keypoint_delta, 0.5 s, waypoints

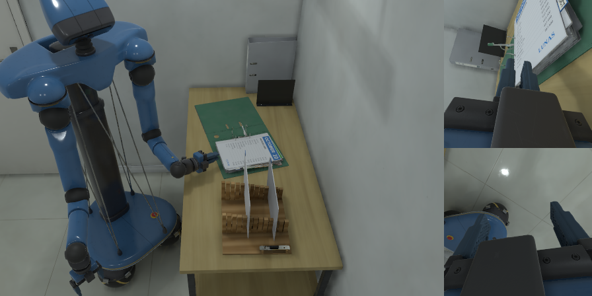R -522 1442 770, 0 100 0, -67 0 -74, 94. L -22 1299 1372, 77 17 61, -4 97 -22, 13. Base. Camera 2155, 1 67 74, 100 -1 0

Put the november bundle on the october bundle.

R500500500 L566423523504578378528590393 B500500500
